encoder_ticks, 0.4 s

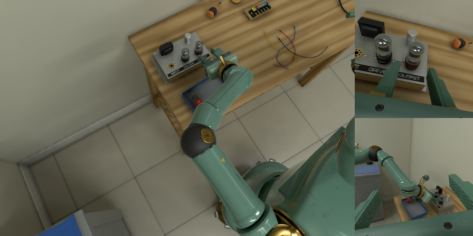R joints 50 45 45 140 -99 106 -38, 352 -269 382, 57 82 -7, 80 -53 29, 110. L joints 118 1 -116 88 -162 71 83, 670 -70 101, 84 -17 -52, -20 -98 0, 44. Torso joints 192. Camera 352 358 1011, 22 -19 -96, -66 -75 0
2619,2559,2555,3637,924,3252,1618,110,3387,2063,728,3047,203,2855,2992,44,192

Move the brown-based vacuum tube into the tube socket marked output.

2621,2561,2554,3637,924,3251,1619,110,3480,2090,735,3185,229,2929,3014,44,191
